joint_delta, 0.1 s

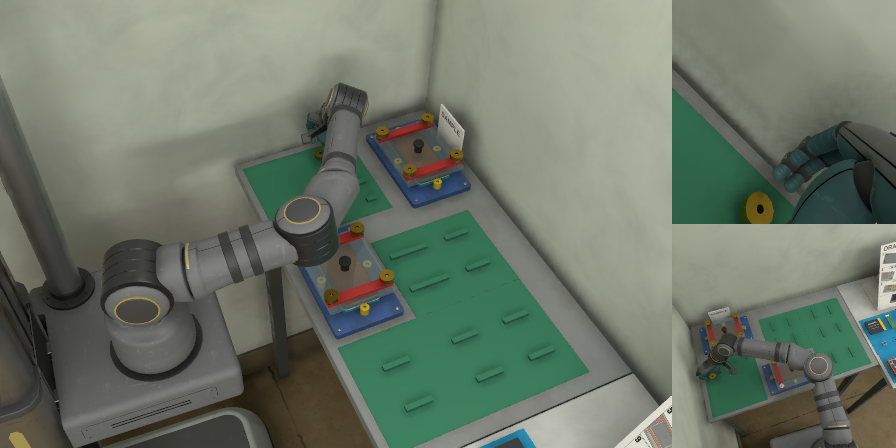R joints 12 82 86 77 -61 56 -34, 469 351 835, 0 0 -100, -4 100 0, 40, tips 13 13 104, 18 65 105, 3 66 105. Torso joints 475. Base. Camera 89 -765 1923, 23 62 -75, 94 -35 0

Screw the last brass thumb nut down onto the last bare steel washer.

R500514485504494482494501t500500500m500500500 B500500500
